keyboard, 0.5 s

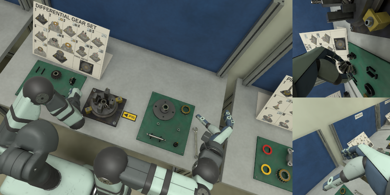R 304 659 271, -16 35 92, 98 1 17, 81, tips 13 -10 103, 18 89 104, 3 90 105, -11 90 102. L -239 1074 510, -61 70 37, -51 1 -86, 21, tips 13 -16 104, 13 -62 105, 6 -37 53, -8 -36 47. Base. Camera 2039, 12 89 43, 99 -13 0

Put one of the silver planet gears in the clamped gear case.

L> d47 r45 w7 k8 q8 l17 x15
